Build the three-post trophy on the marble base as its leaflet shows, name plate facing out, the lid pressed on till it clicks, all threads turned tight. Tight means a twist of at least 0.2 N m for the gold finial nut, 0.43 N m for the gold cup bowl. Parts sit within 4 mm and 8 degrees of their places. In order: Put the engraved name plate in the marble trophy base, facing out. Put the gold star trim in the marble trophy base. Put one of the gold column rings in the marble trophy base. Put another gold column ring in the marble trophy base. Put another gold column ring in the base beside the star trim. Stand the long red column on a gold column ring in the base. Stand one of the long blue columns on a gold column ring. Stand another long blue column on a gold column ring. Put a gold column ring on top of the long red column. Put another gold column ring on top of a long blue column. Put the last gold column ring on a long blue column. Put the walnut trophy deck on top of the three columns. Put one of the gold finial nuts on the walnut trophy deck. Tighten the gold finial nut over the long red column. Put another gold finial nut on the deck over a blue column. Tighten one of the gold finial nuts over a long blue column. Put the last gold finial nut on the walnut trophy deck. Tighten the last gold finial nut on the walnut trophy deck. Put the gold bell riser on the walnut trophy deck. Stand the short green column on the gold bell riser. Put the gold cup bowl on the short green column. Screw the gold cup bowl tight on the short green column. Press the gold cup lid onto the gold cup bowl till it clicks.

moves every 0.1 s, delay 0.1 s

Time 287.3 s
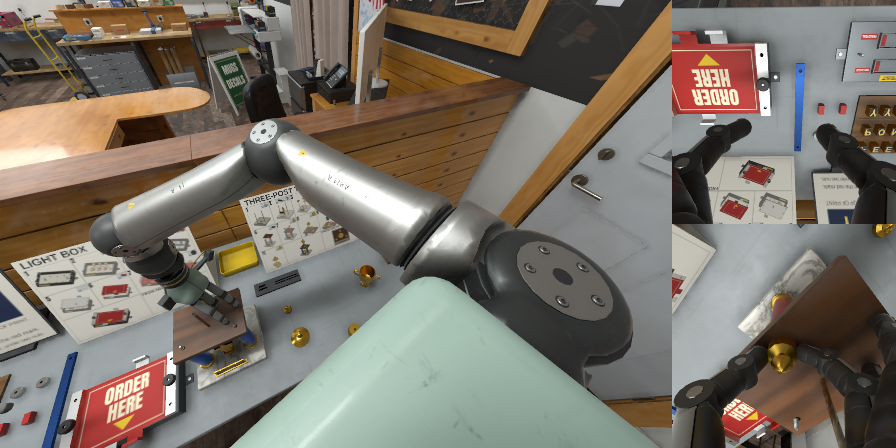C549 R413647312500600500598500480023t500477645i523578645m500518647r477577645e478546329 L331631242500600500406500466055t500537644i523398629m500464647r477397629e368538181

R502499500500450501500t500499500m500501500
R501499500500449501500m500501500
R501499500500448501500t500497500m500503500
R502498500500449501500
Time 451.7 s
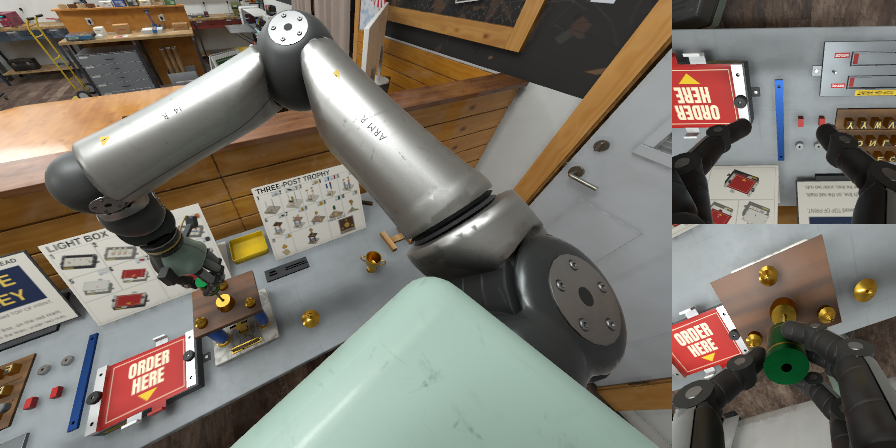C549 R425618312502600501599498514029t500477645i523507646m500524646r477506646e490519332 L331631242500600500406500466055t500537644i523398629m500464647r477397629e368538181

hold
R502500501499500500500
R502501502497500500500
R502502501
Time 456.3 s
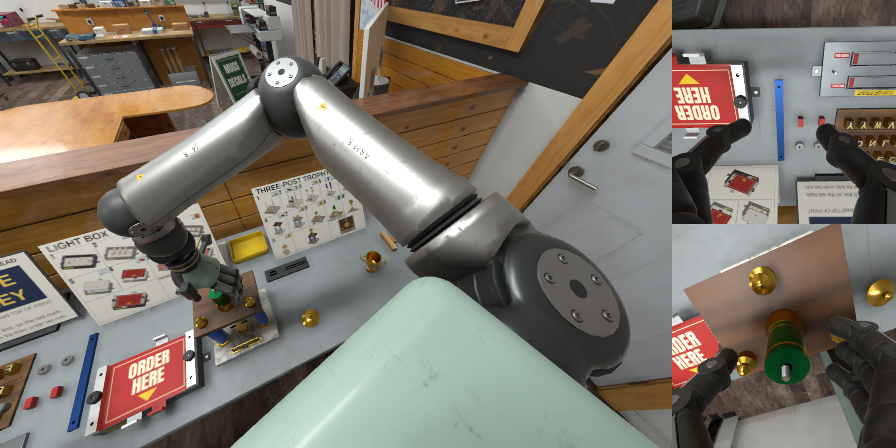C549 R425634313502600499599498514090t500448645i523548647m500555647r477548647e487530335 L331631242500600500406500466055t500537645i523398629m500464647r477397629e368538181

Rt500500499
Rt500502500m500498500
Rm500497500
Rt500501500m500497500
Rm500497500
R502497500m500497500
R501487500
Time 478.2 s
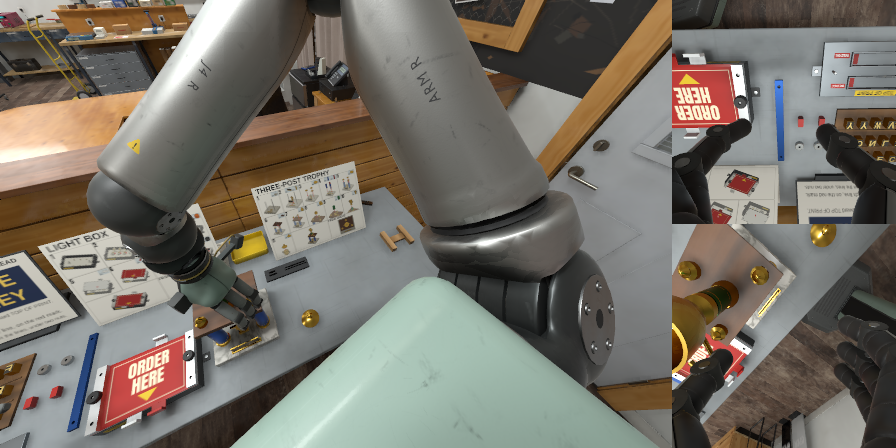C549 R441613296500600500596500471089t500447645i523553647m500553646r477552647e497495320 L331631242500600500406500466055t500537645i523398629m500464647r477397629e367538182

R465500515500484501500
R470500529500484501500t500498500
R478500539500484501500t500497500
R491499545500484501500e500508510
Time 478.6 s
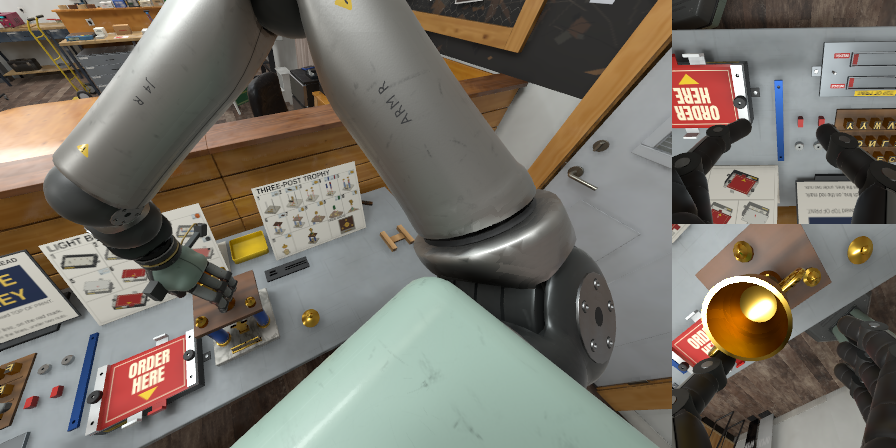C549 R427613307500600500600500495088t500448645i523553647m500553646r477552647e492498318 L331631242500600500406500466055t500537645i523398629m500464647r477397629e368538182

R504499548500484501500t500497500e509512522
R517499543500484501500t500497500e518514531
R528499537501484500500e525514534
R536499525501484500500e528509529
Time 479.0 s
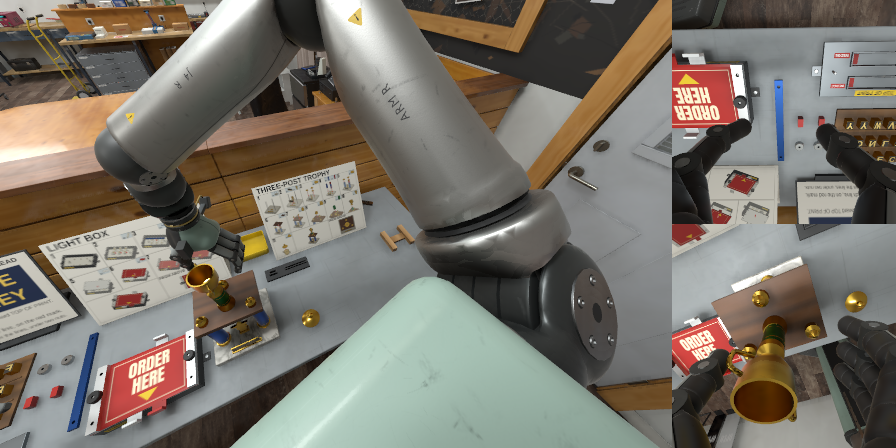C549 R433613326499600500598501520093t500443645i523553647m500553646r477552647e500503330 L331631242500600500406500466055t500537645i523398629m500464647r477397629e368538181

R540500512500484500500t500501500e530504523
R536499496500484500500t500503500e525502516
R530499484501484500500e517499508
R520499474501483500500t500504500
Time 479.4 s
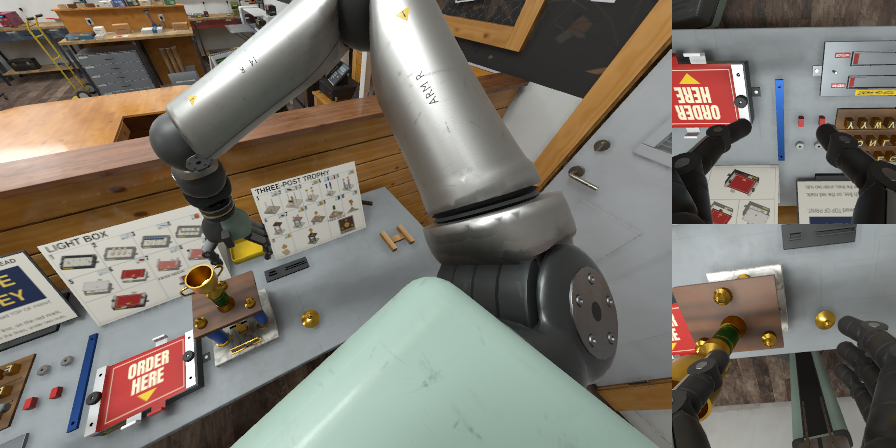C549 R447613326499600500590501544092t500443645i523553647m500553646r477552647e512503337 L331630242500600500406500466055t500537645i523398629m500464647r477397629e367538181

R508499467500483500500
R493500466500483499500
R479500470500484500500
R467500479499484500500
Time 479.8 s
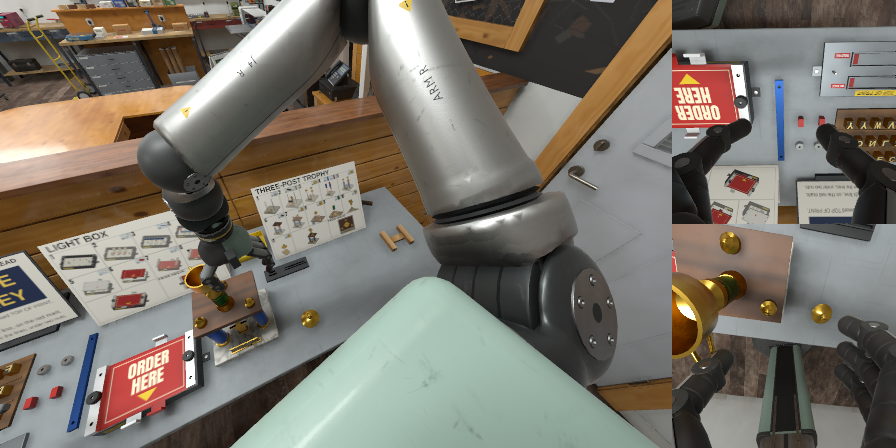C549 R444613313499600501576500565088t500448645i523553647m500553646r477552647e506502333 L331630242500600500406500466055t500537645i523398629m500464647r477397629e367538181

R459499489499483500500
R458499504500484500500t500498501
R459500517500484501500t500497501
R468499526500484501500t500497500
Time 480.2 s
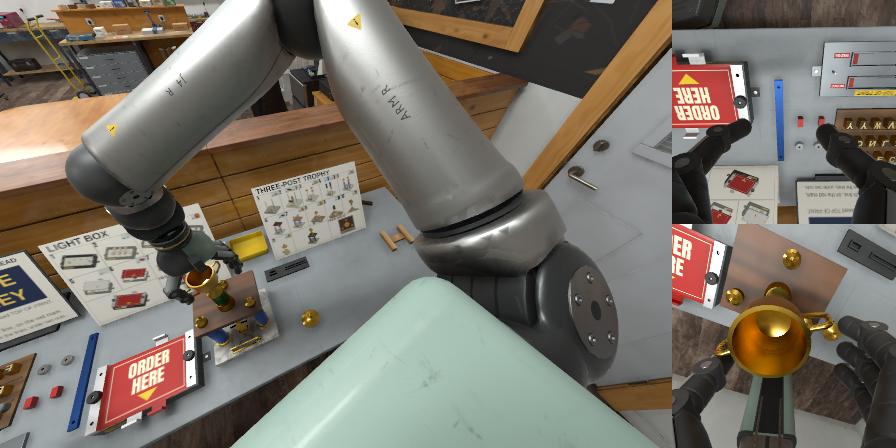C549 R426613313500600500557500582089t500446645i523553647m500553646r477552647e493505325 L331631242500600500406500466055t500537644i523398629m500464647r477397629e368538182

R479499531500484501500t500498500
R488499528500484501500
R494499521501484501500e494506499
R498499512501490501500t500501500e496507502
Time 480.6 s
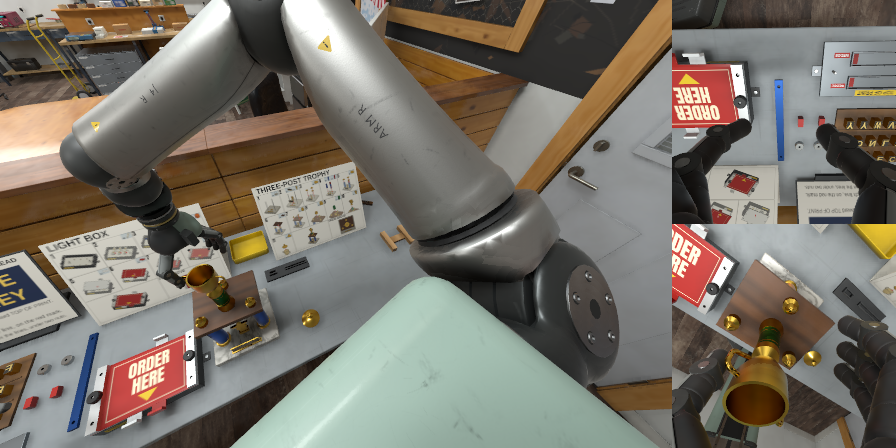C549 R419613325500600500535500594092t500443645i523553647m500553646r477552647e489507323 L331630242500600500406500466055t500537644i523398629m500464647r477397629e368538181

Rt500502500
R501499500500500500500
R502499500500500500500t500503500
hold
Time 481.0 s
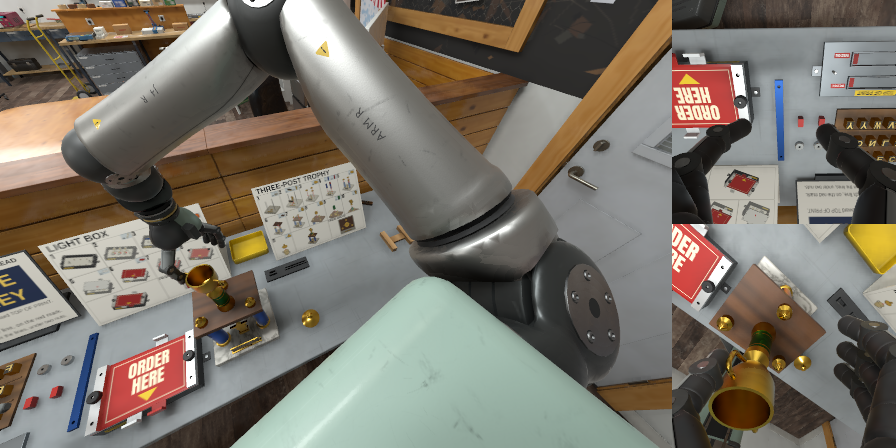C549 R418613326500600500532500595092t500444645i523553647m500553646r477552647e489507324 L331630242500600500406500466055t500537644i523398629m500464647r477397629e368538181

hold
Rt500503500
R502499497t500501500i500498500m500496500r500498500
R500498489500499500500i500496500m500494500r500495500
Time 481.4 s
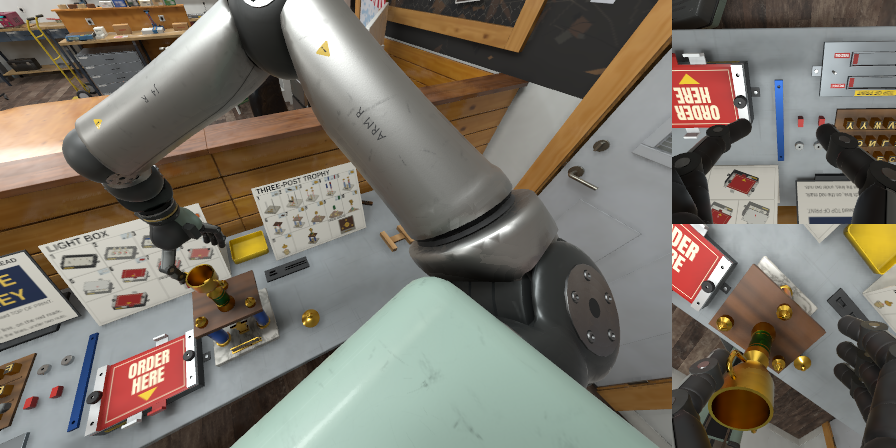C549 R418613326500600500532500595091t500444645i523553647m500553646r477552647e489507324 L331631242500600500406500466055t500537644i523398629m500464647r477397629e368538181

R501497482500497500500
R506497477500497500500i500496500m500494500r500495500
R512497477500497500500i500496500m500494500r500495500
R517496481500497500500i500495500m500494500r500495500
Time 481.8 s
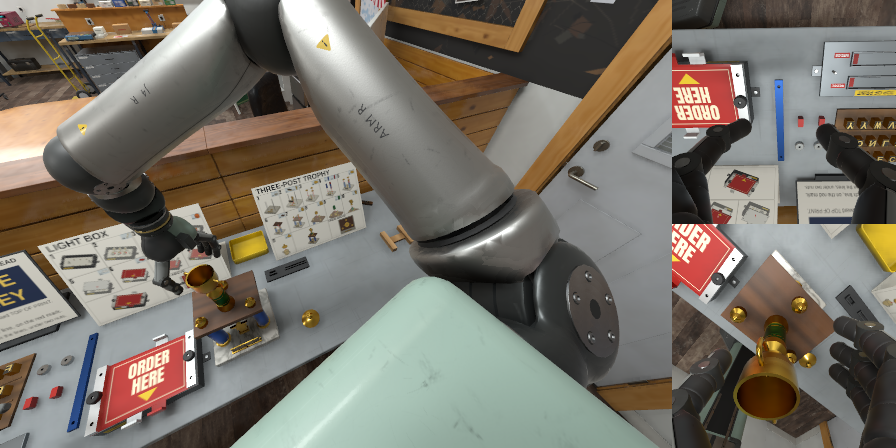C549 R419613318500600500528500596084t500445645i523548647m500546646r477547647e489506322 L331631242500600500406500466055t500537644i523398629m500464647r477397629e368538181

R518496486500497500500i500495500m500495500r500495500
R515498493i500495500m500495500r500495500
R510499498i500495500m500495500r500495500
Ri500495500m500495500r500495500
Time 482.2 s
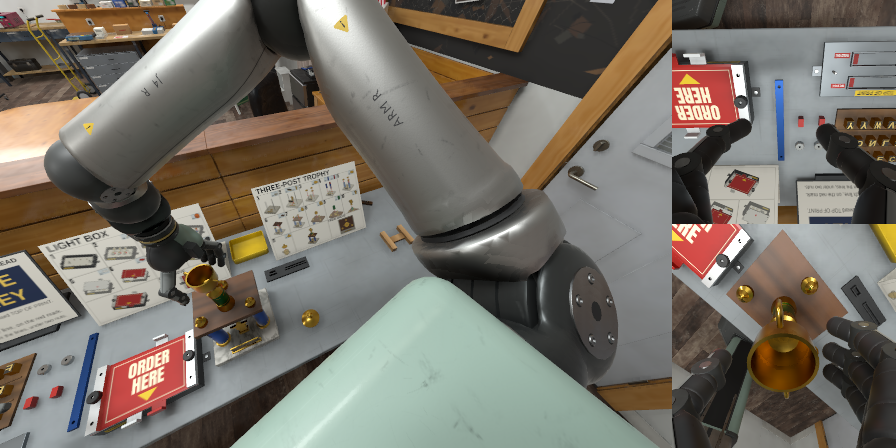C549 R425612313500600501525500597078t500445645i523543647m500540646r477541647e492503323 L331630242500600500406500466055t500537644i523398629m500464647r477397629e368538182

Ri500495500m500495500r500495500
Ri500495500m500495500r500495500
Ri500495500m500495500r500495500
Ri500495500m500495500r500495500
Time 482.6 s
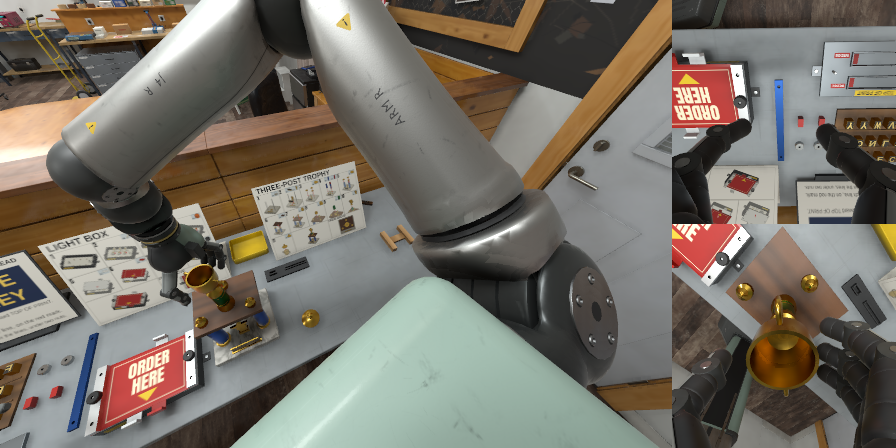C549 R426612313500600500525500597073t500445645i523537647m500535646r477536647e493503323 L331631242500600500406500466055t500537645i523398629m500464647r477397629e368538181

Ri500495500m500501500r500495500
Ri500495500m500501500r500495500
Ri500495500r500495500
Ri500495500r500495500
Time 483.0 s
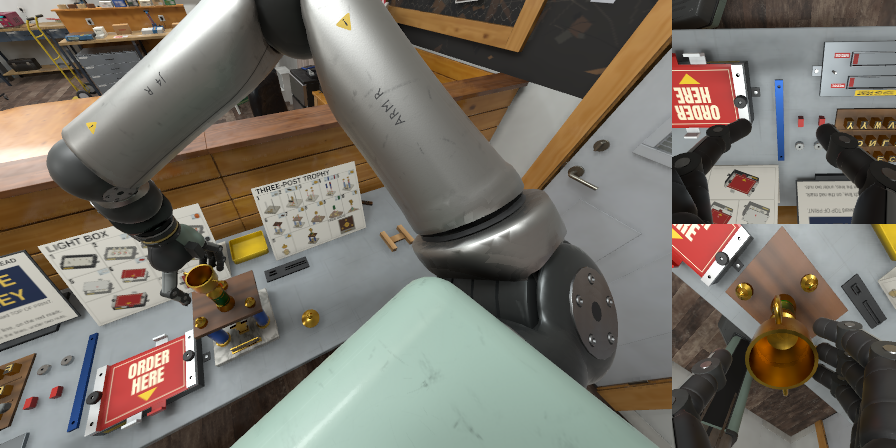C549 R426612313500600500525500597073t500445645i523531647m500535646r477530647e493503323 L331630242500600500406500466055t500537645i523398629m500464647r477397629e368538181

R502499500i500494500r500495500
Ri500494500r500495500
Ri500494500r500495500
Ri500494500r500494500
Rt500507500i500498499m500499500r500499499
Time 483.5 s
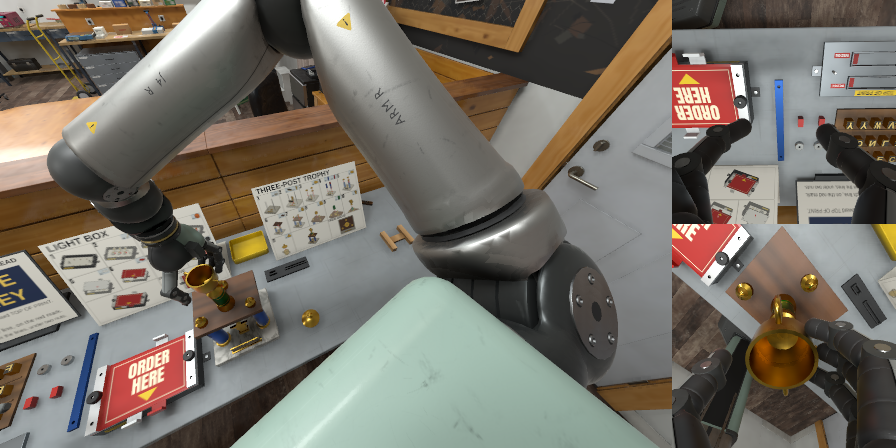C549 R426612313500600500525500597073t500445645i523525647m500535646r477524647e493503323 L331630242500600500406500466055t500537644i523398629m500464647r477397629e368538181

Rt500517500i500494498m500494499r500495498
Rt500529497i500489496m500488498r500489496
Rt500537493i500483494m500483496r500483494
Rr500485495
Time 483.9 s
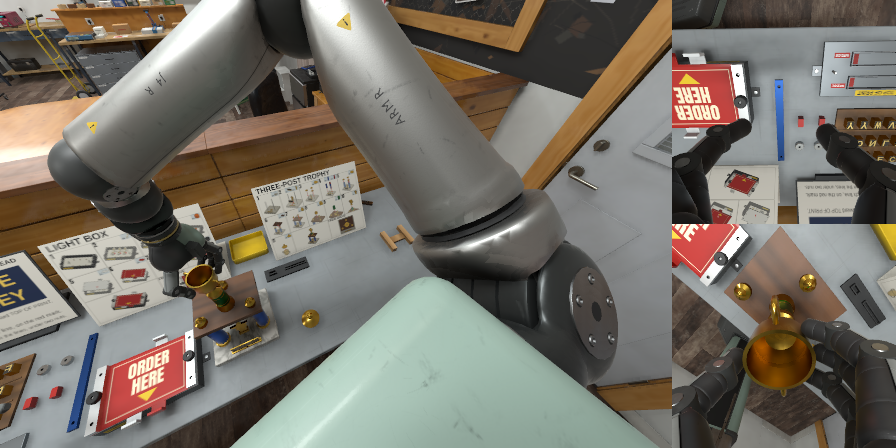C549 R426612313500600500525500597052t500461645i523522646m500531646r477521646e493503323 L331630242500600500406500466055t500537644i523398629m500464647r477397629e368538181

R501498498500508500500t500531491i500478494m500479496r500479494
R502498498500529500500
R502498498499547501500
R501499497499554501500i500478493m500480495
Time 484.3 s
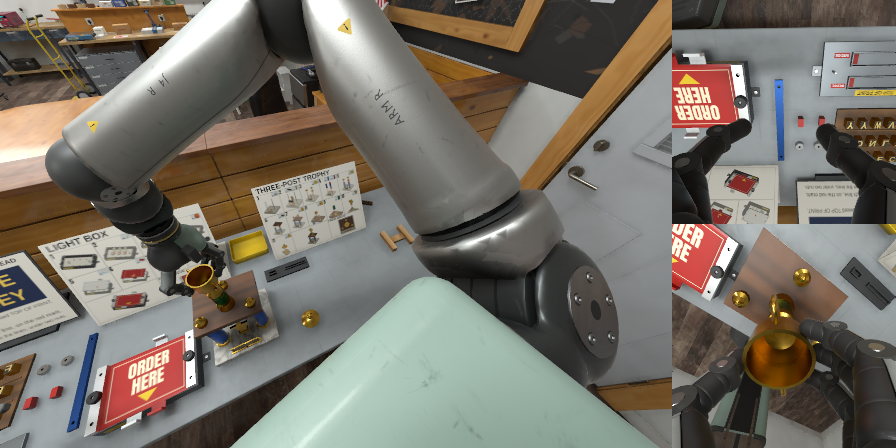C549 R426612313500600501552499585051t500462644i523521647m500530646r477519646e493504324 L331630242500600500406500466055t500537644i523398629m500464647r477397629e368538181

R501499497500554500500
R500498498500548500500e498511507
R500498498499543501500
R500499498499543501500
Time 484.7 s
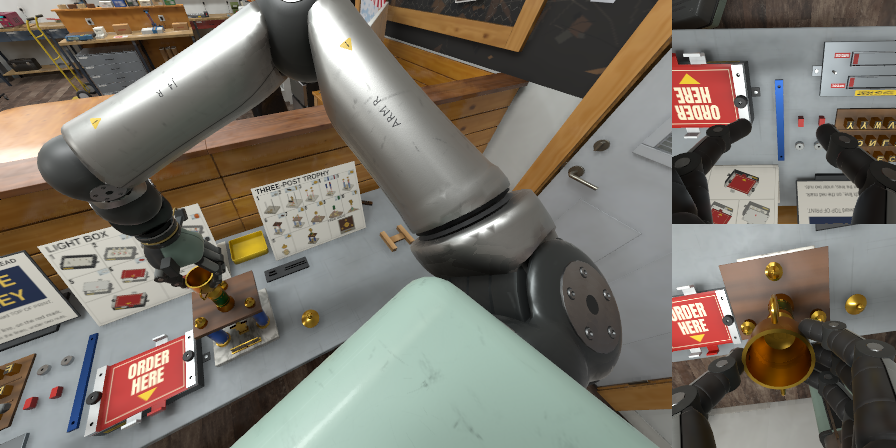C549 R426612312500600500598499519051t500461644i523521647m500529646r477519647e493511330 L331631242500600500406500466055t500537644i523398629m500464647r477397629e368538181

R500498499500540501500
R500498499500535501500
R500498499500530501500
R500498500500528501500e499505502
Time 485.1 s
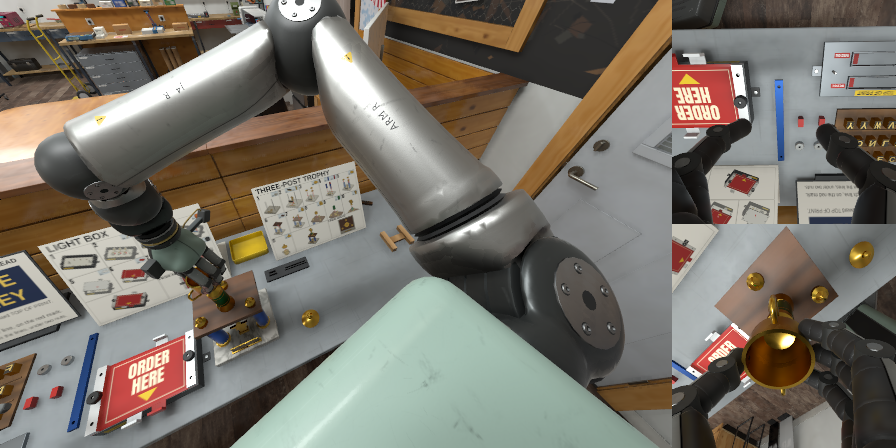C549 R426612312500600500594500467051t500461644i523521647m500529646r477519647e493515333 L331631242500600500406500466055t500537645i523398629m500464647r477397629e368538181

R501498500500528501500
R501498500500529501500
R501498500500528501500
R501498500500528501500e499501500
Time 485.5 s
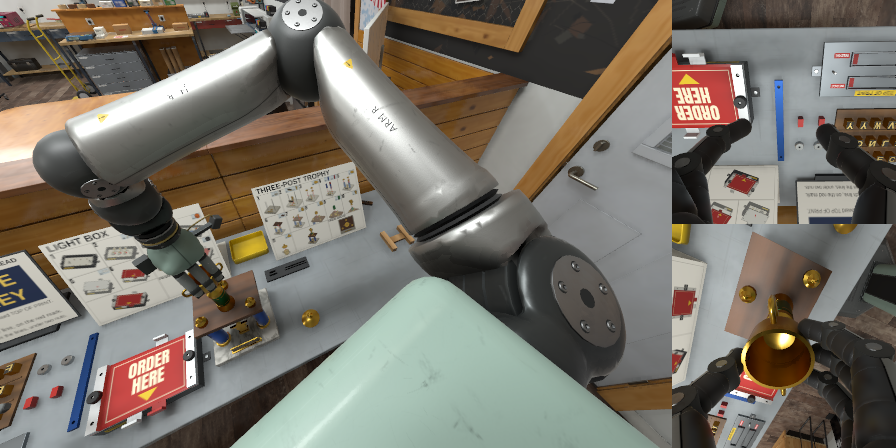C549 R426612312500600500573500431051t500461644i523520647m500529646r477519647e493518334 L331631242500600500406500466055t500537645i523398629m500464647r477397629e368538181

R501498500500529500500e498496496
R501498500501528500500
R501498501501526500500
R502498501500518501500
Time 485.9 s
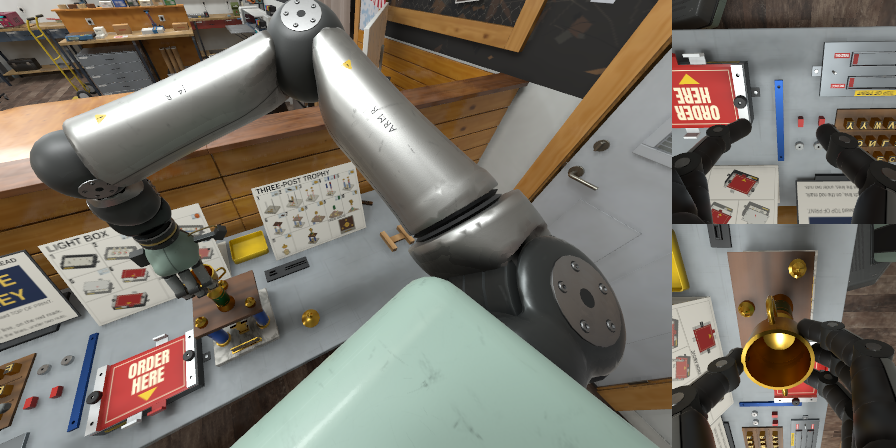C549 R426612312501600500540500408050t500461644i523519647m500529646r477520647e493518334 L331630242500600500406500466055t500537645i523398629m500464647r477397629e368538181

R501498501500513501500
R501499501500511500500i500483493r500480492e498497497
R501499501501510500500
R501499500500498500500e498504500
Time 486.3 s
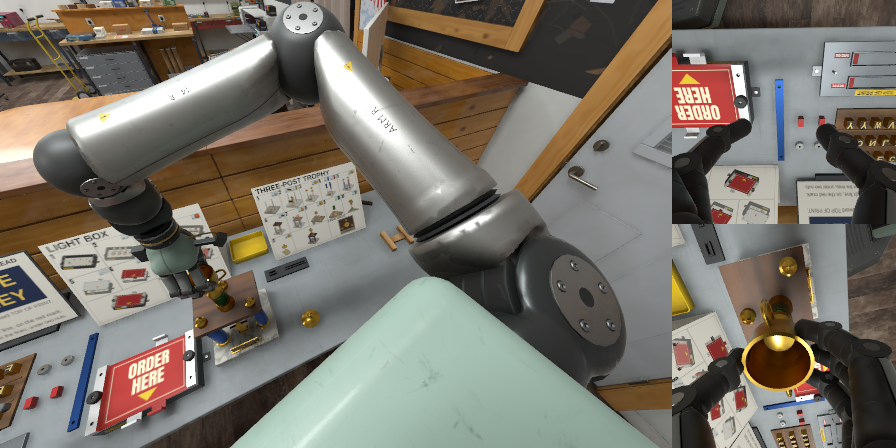C549 R426612312500600500526500403050t500461644i523518647m500529646r477520647e493517334 L331631242500600500406500466055t500537644i523398629m500464647r477397629e368538182

hold
hold
hold
hold
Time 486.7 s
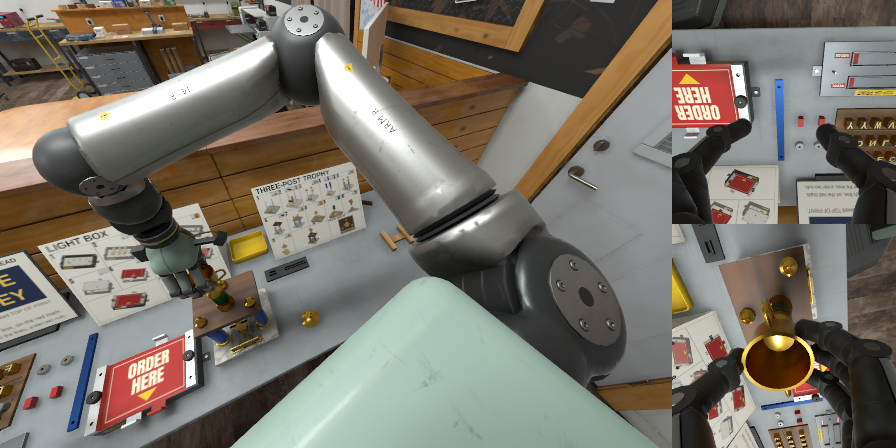C549 R426612312500600499530499405050t500461644i523518647m500529646r477520647e493518335 L331630242500600500406500466055t500537644i523398629m500464647r477397629e367538182

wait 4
Rt500526494i500486495m500485496r500483494
Rt500510499i500495498m500494499r500493498
Rt500499500i500501500m500501500r500501500
hold
Rt500499500
R502500499i500500499m500501500r500500499
Rt500498500i500502500m500502500r500502500
Rt500494500i500507500m500507500r500508500
Rt500489500i500516499m500510500r500516499
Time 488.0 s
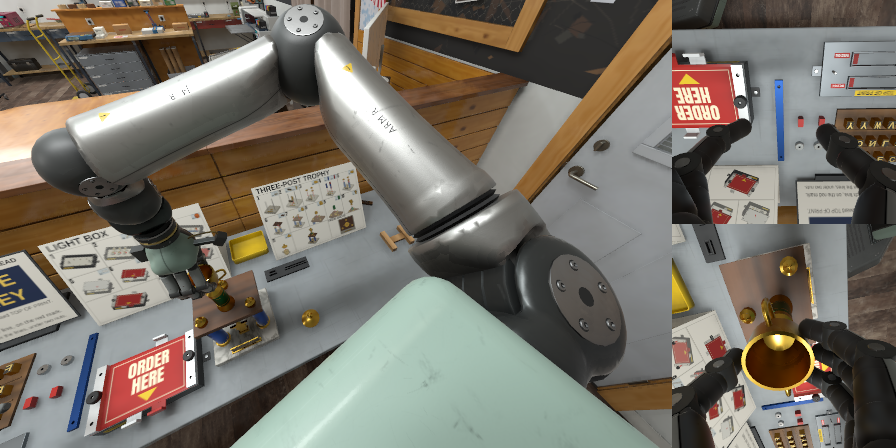C549 R426612312500600499530499405056t500458645i523522647m500532647r477523647e493518335 L331630242500600500406500466055t500537645i523398629m500464647r477397629e368538181

Rt500488500i500521499m500511500r500520499
Rt500493500i500518500
R502499500t500498500i500510500r500509500
Rt500501500
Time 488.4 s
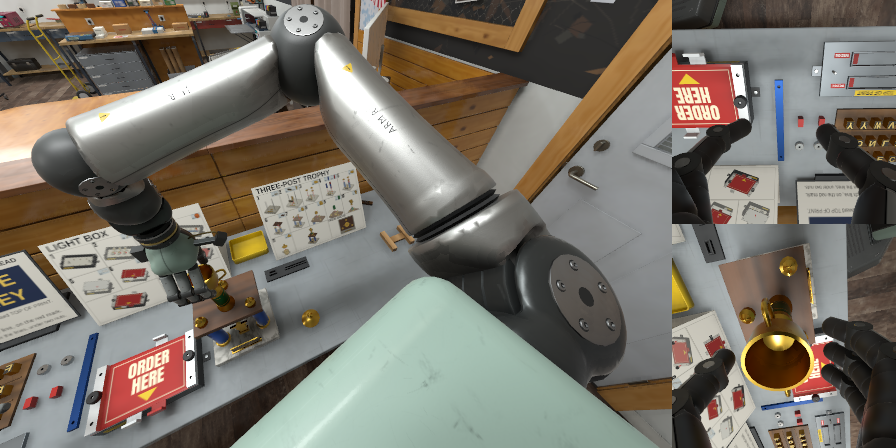C549 R426612311500600499530499405077t500448645i523542647m500543647r477542646e493518335 L331630242500600500406500466055t500537644i523398629m500464647r477397629e368538181

Rt500502500
Rt500503500
Rt500504500
R502498500t500504500
R502491500t500504500e500491495
R502482500e502481491
R507482499e506484495
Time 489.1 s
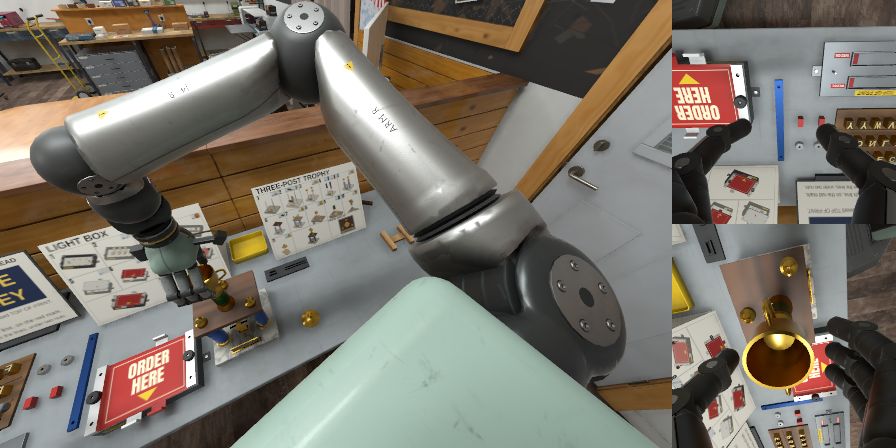C549 R426610312500600499530499405074t500452645i523544647m500543647r477544647e493516334 L331630242500600500406500466055t500537645i523398629m500464647r477397629e368538181

R514487500e510491502
R530493502t500501500e521495512
R545498504499501500500e533497520
R555508506
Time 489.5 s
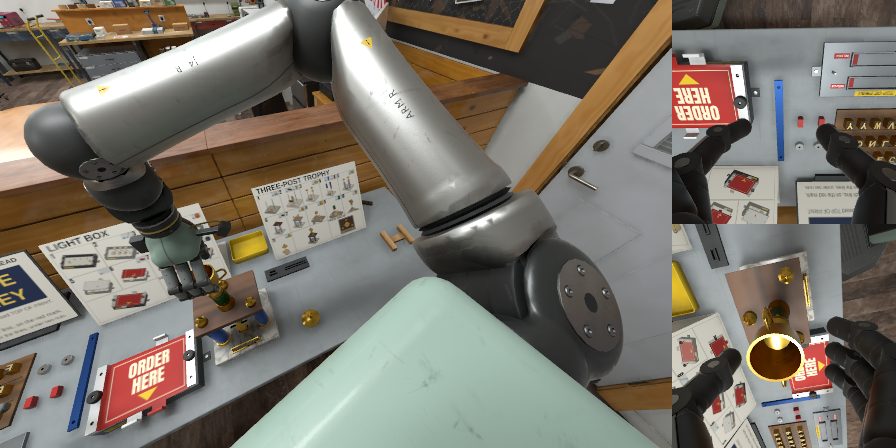C549 R433605312500600499530499405072t500453645i523544647m500543647r477544647e500511336 L331631242501600500406501466055t500537645i523398629m500464647r477397629e368538182

R557518506
R553530505499501499500
R546538505498501499500
R540546504
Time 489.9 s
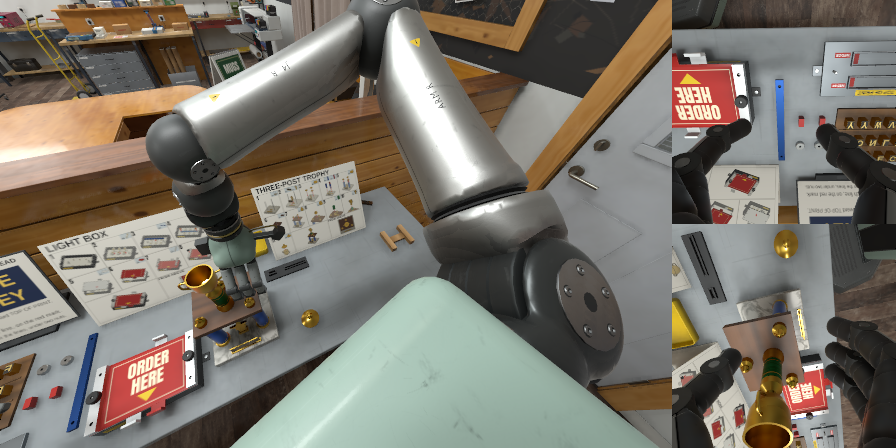C549 R455613314500600498529498404072t500454645i523544647m500543647r477544647e516515346 L331630242500600500406500466055t500537644i523398629m500464647r477397629e367538181

R535551504499501499500
R529555504499501499500
R525556504
R520557504499501500500
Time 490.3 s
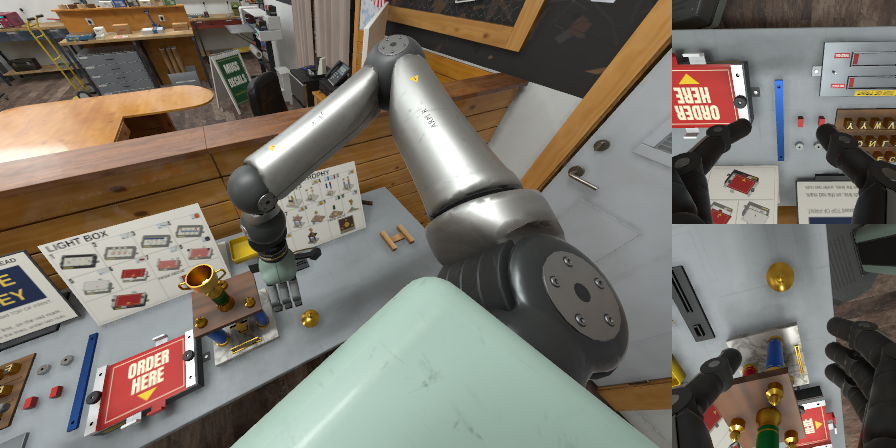C549 R472638316501600496528496404072t500454645i523544647m500543647r477544647e525534355 L331630242500600500406500466055t500537644i523398629m500464647r477397629e368538181

R517558503
R513559502499500500500
R509556501
R505545500
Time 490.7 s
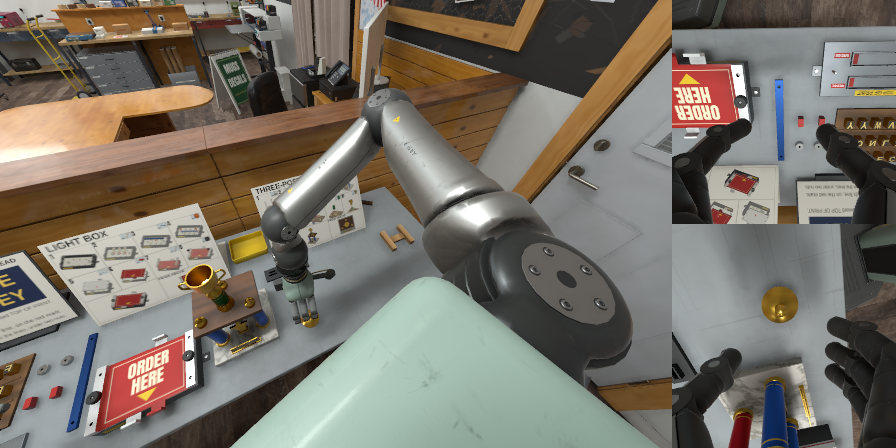C549 R477661317502600494527494404072t500454645i523544647m500543647r477544647e525548357 L331630242500600500406500466055t500537645i523398629m500464647r477397629e367538181

R503531500500501501500
R502516500
R502505500
hold
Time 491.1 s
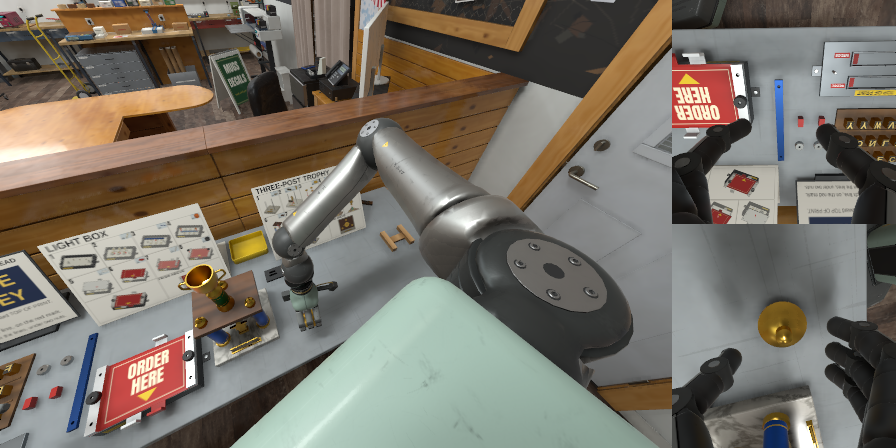C549 R479676317502600494526494404072t500454645i523544647m500543647r477544647e524559356 L331630242500600500406500466055t500537644i523398629m500464647r477397629e368538181

hold
R501508498t500502500i500499500m500499500r500499500
R501517497499500500500t500505500i500495500m500495500r500495500e498518497
R501520498t500505500e503525497
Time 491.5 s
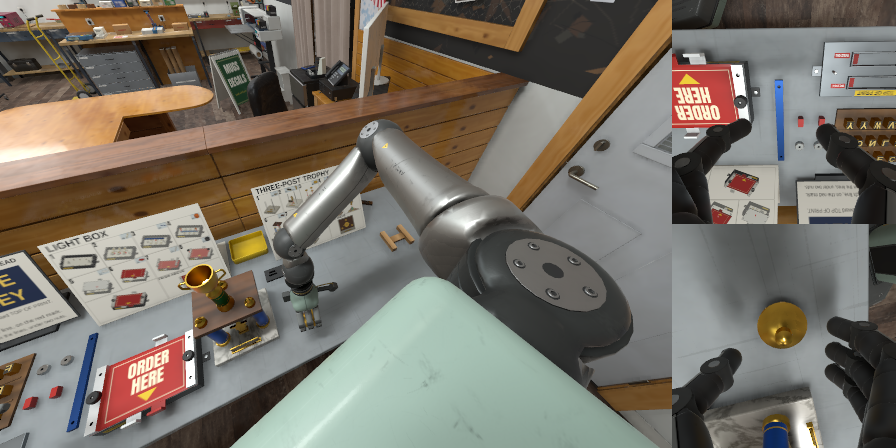C549 R479678317502600494526494404072t500454645i523544647m500543647r477544647e524560356 L331630242500600500406500466055t500537645i523398629m500464647r477397629e367538181

R501518500t500505500i500495500m500495500r500495500e502520497
R502511500t500505500i500495500m500495500r500495500e499509498
Rt500505500i500495500m500495500r500495500e499503499
R501499499t500505500i500495500m500495500r500495500
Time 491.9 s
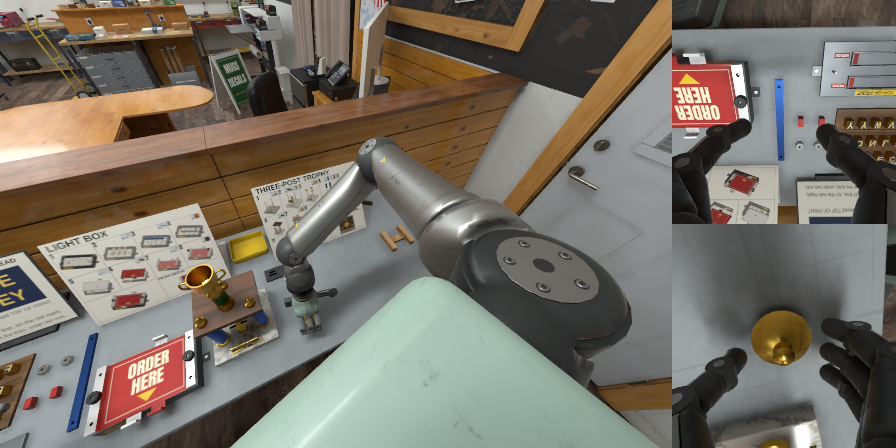C549 R479686317502600493526493404060t500460645i523538647m500537647r477538647e524568355 L331630242500600500406500466055t500537644i523398629m500464647r477397629e367538181

R501499499t500505500i500495500m500495500r500495500
Rt500505500i500495500m500495500r500495500
Rt500505500i500495500m500495500r500495500
Rt500505500i500495500m500495500r500495500
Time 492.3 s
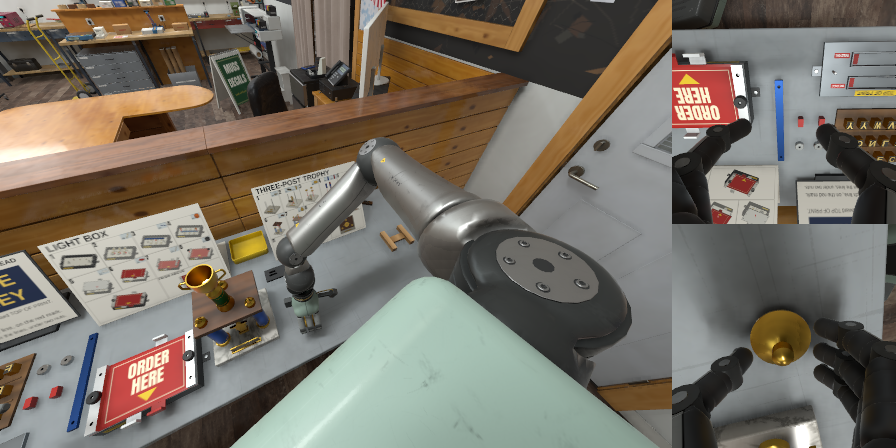C549 R478685317502600493526493404050t500464645i523533647m500532647r477533647e524568355 L331630242500600500406500466055t500537644i523398629m500464647r477397629e367538181

Rt500505500i500495500m500495500r500495500
Rt500505500i500495500m500494500r500495500
Rt500505500i500495500m500494500r500495500
Rt500505500i500495500m500494500r500495500
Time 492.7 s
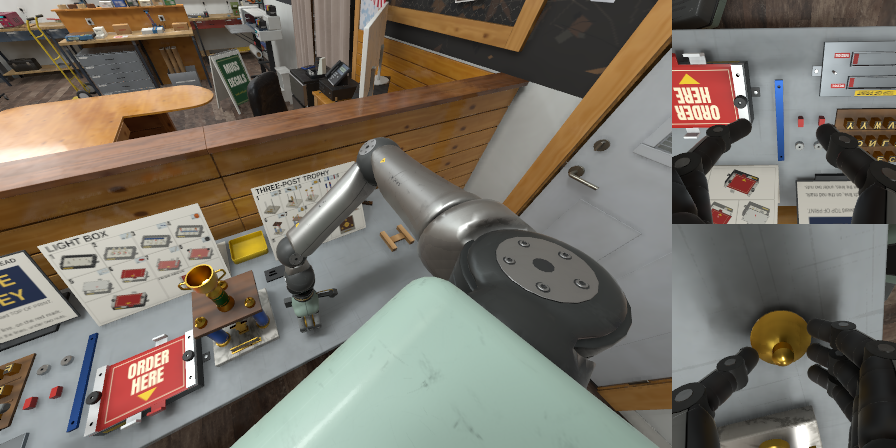C549 R478685317502600493526493404038t500470645i523526647m500526647r477526647e524568355 L331630242500600500406500466055t500537644i523398629m500464647r477397629e367538181

Rt500505500i500495500m500494500r500495500
Rt500505500i500495500m500494500r500495500
Rt500505500i500495500m500494500r500495500
Rt500505500i500495500m500494500r500495500
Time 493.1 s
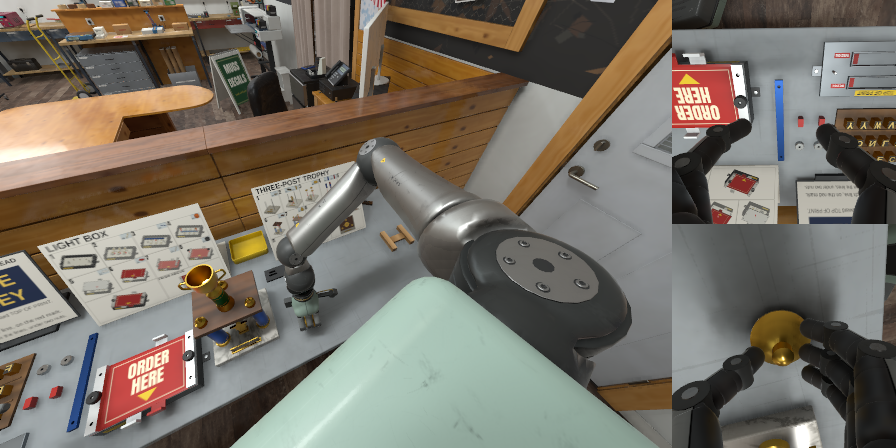C549 R478685317502600493526493404027t500475645i523521647m500520647r477521647e524568355 L331630242500600500406500466055t500537645i523398629m500464647r477397629e367538181

Rt500505500i500495500m500494500r500495500
Rt500505500i500495500m500494500r500495500
Rt500505500i500495500m500494500r500495500
Rt500499500i500495500m500499499r500495500
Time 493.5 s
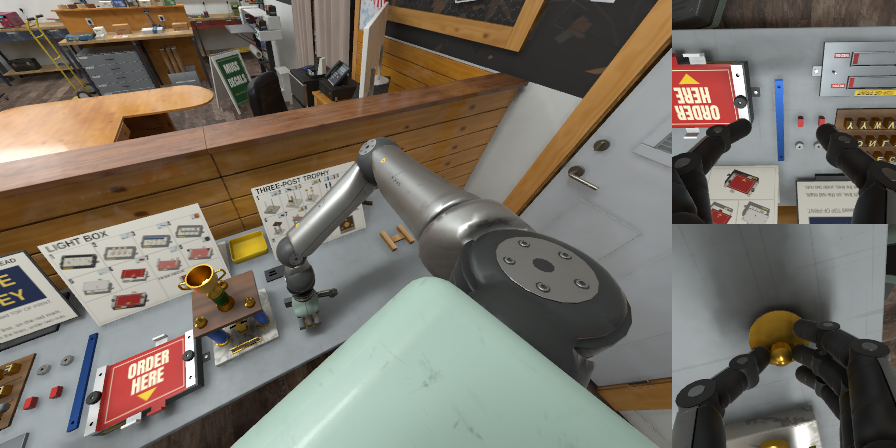C549 R478685317502600493526493404015t500480645i523515647m500513647r477515647e524568355 L331630242500600500406500466055t500537645i523398629m500464647r477397629e367538181

Rt500499500i500495500r500495500
Ri500495500r500495500
Ri500495500r500495500
Ri500495500r500495500
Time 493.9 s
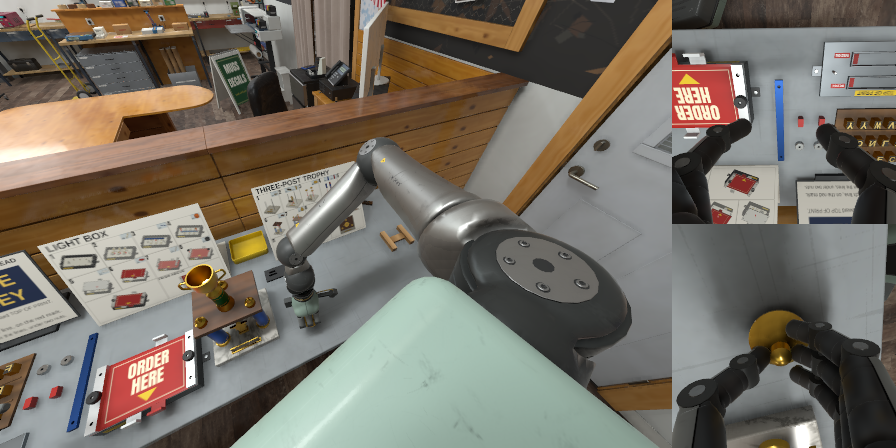C549 R478685317502600493526493404016t500479645i523510647m500513647r477510647e524568355 L331630242500600500406500466055t500537644i523398629m500464647r477397629e367538181

Rt500502500i500499500r500499500
Rt500506498i500499499m500497499r500499499
Rt500507498i500499499r500499499
Ri500499499
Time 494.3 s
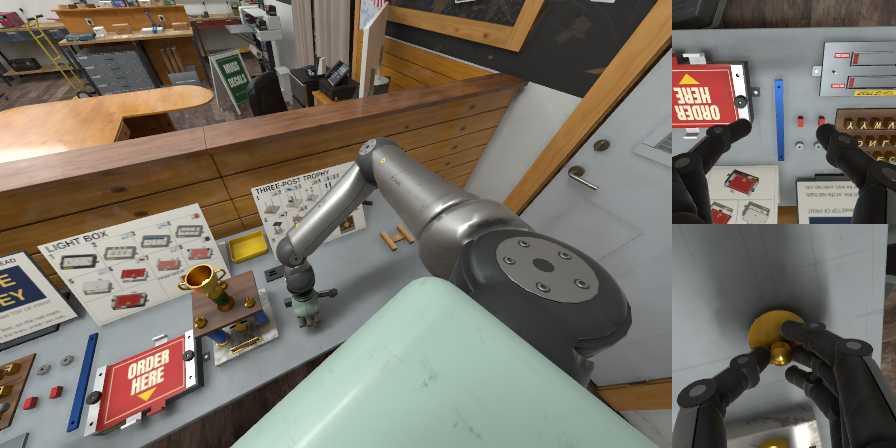C549 R478685317502600493526493404015t500480645i523507647m500513647r477507647e524568355 L331630242500600500406500466055t500537644i523398629m500464647r477397629e367538181

Ri500498499m500495498r500498499
hold
Rm500494498
hold
R501497500t500505498
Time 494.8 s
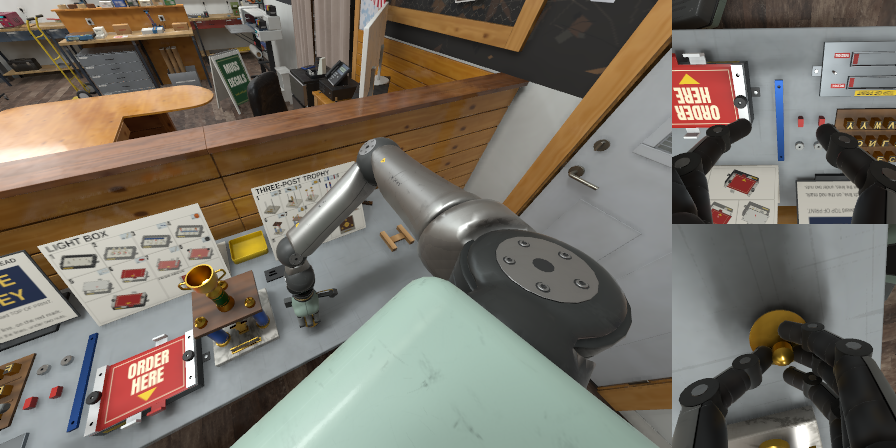C549 R478685317502600493526493404014t500482644i523505645m500514647r477505645e524568355 L331630242500600500406500466055t500537645i523398629m500464647r477397629e367538181

R501485500i500499500
R501470500m500493498r500499500
R500454500t500505498
R498442499t500506498
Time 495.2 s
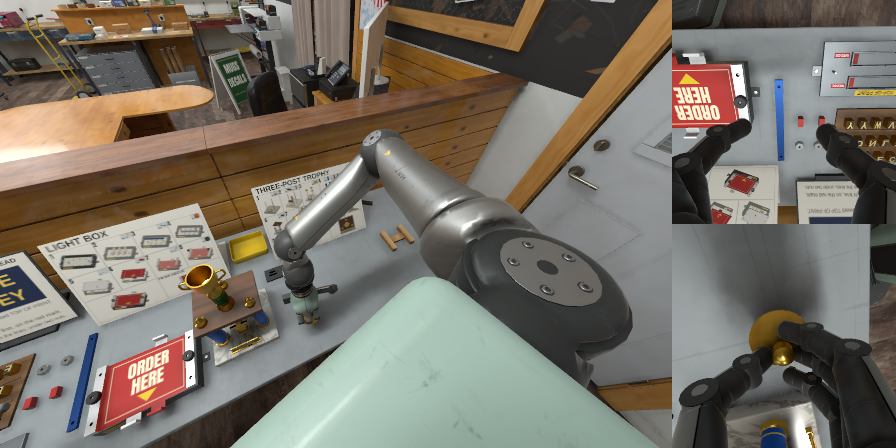C549 R478673317501600493526493404013t500483644i523504645m500514647r477504645e527561357 L331630242500600500406500466055t500537644i523398629m500464647r477397629e367538181

R496436499i500499499m500492497e502458502 Le499500505
R494437498t500508497i500498499m500491497r500498499e501458500
R490435497t500509497e499458497
R487437497t500510497i500498499m500490496r500498499e496459494
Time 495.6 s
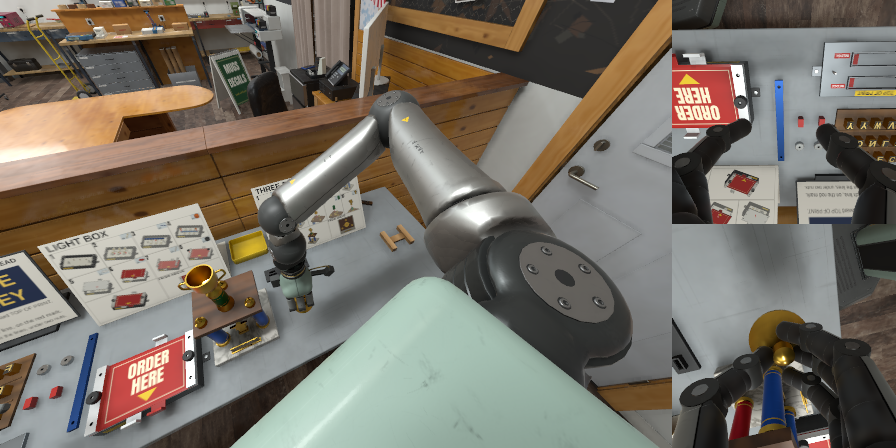C549 R476649316501600493526493404013t500483644i523503645m500514647r477503645e528547358 L331630242500600500406500466055t500537644i523398629m500464647r477397629e367538181

R483436497t500509497m500489496e492455490
R479439496i500498500m500488496r500498500e489451486
R475441495e485456483
R470444494500499499500i500499500m500487495e482458480
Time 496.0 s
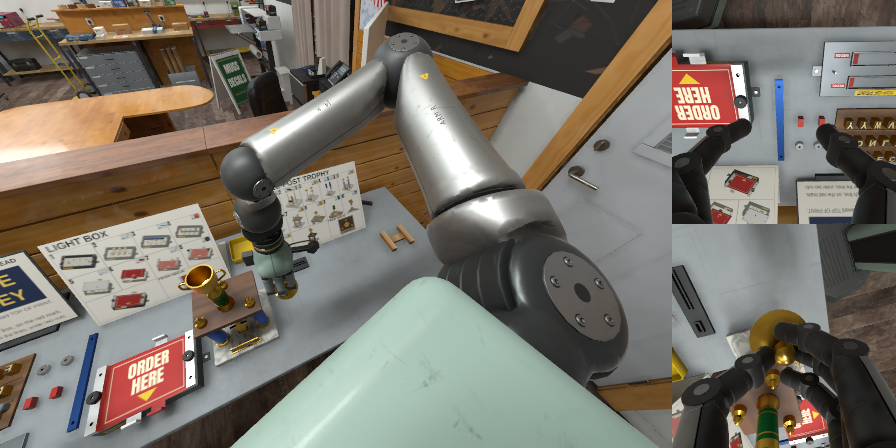C549 R467622315501600494526493404012t500485644i523501644m500514647r477502644e526527354 L331630242500600500406500466055t500537644i523398629m500464647r477397629e367538181

R464449494t500509497m500486495r500499499e477459475
R458454494e472467474
R451460494e465474471
R447471494e460477465
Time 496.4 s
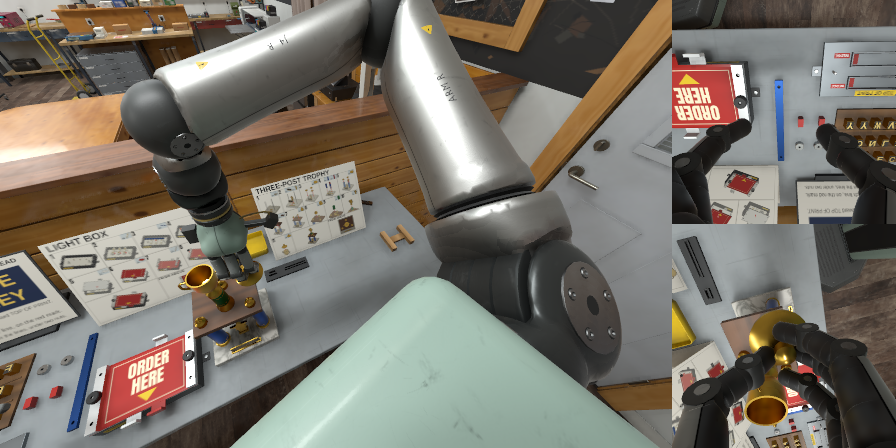C549 R450600312502600494527493404012t500485644i523500644m500514647r477500644e517510344 L331630242500600500406500466055t500537644i523398629m500464647r477397629e367538181

R442482495e453487464
R443493496e452500467
R455502497500500501500e460507474
R470505499
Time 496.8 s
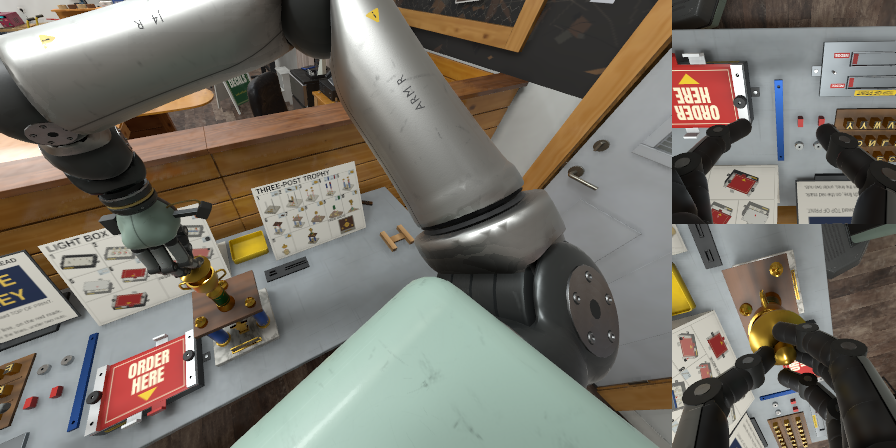C549 R425593310503600493527493404012t500485644i523500644m500514647r477500643e498504329 L331630242500600500406500466055t500537644i523398629m500464647r477397629e368538182

R487504500
hold
hold
hold
